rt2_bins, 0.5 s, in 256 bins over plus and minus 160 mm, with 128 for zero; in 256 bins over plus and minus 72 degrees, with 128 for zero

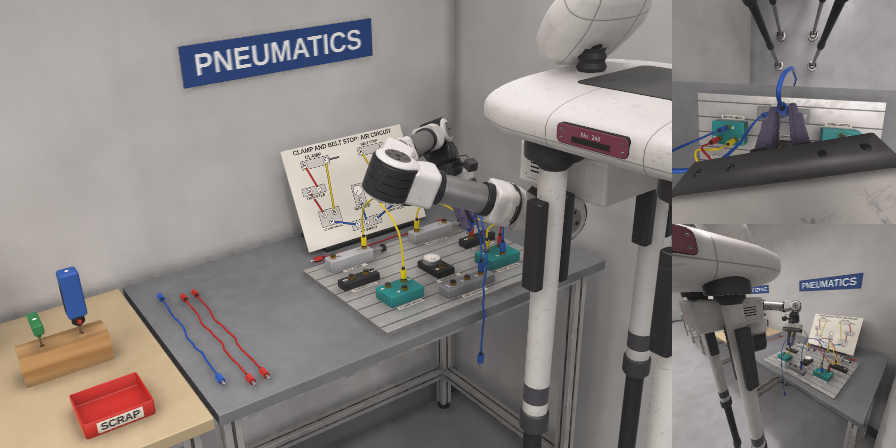R 488 7 206, -39 -11 -91, -25 97 -1, 14. Base. Camera -708 1072 892, 79 -47 -39, -53 -85 -6

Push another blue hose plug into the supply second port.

0 111 157 192 136 98 127 254 128 128 128
